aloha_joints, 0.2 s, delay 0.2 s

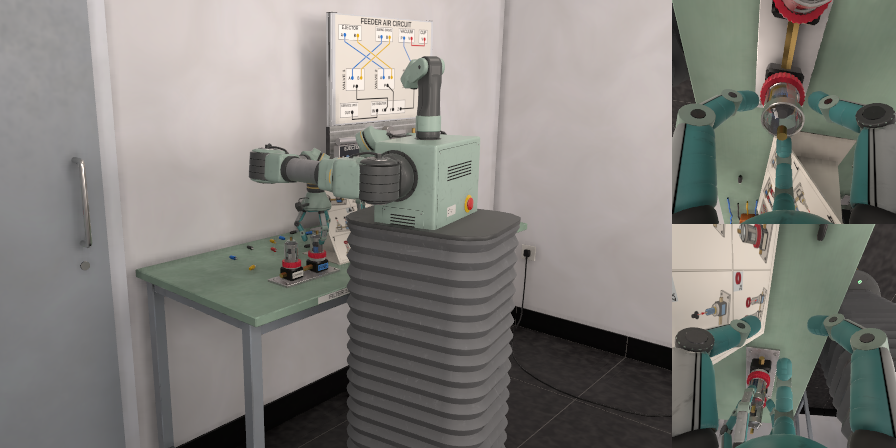R joints 86 63 -79 128 135 -120 -44, 380 -294 173, 0 0 -100, -86 50 0, 53, tips 0 -34 147, 30 17 147, -30 18 147. L joints 91 0 -96 89 -120 101 87, 447 -91 117, 0 0 -100, 86 50 0, 55, tips 0 35 146, 31 -18 146, -31 -18 146. Torso joints 376. Base. Camera -713 1504 632, 55 -80 -23, -83 -56 0
[1.590, 0.000, -1.676, 1.548, -2.100, 1.765, 1.526, 0.39, 0.000, 0.035, 0.146, 0.031, -0.018, 0.146, -0.031, -0.018, 0.146, 1.510, 1.102, -1.374, 2.235, 2.348, -2.099, -0.762, 0.37, 0.000, -0.034, 0.147, 0.030, 0.017, 0.147, -0.030, 0.018, 0.147, 0.376, 0.000, 0.000, 0.000]

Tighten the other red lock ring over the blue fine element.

[1.533, 0.000, -1.653, 1.544, -2.170, 1.797, 1.876, 0.49, 0.000, 0.043, 0.147, 0.037, -0.021, 0.147, -0.037, -0.022, 0.147, 1.510, 1.102, -1.374, 2.235, 2.348, -2.099, -0.762, 0.37, 0.000, -0.034, 0.147, 0.030, 0.017, 0.147, -0.030, 0.018, 0.147, 0.376, 0.000, 0.000, 0.000]
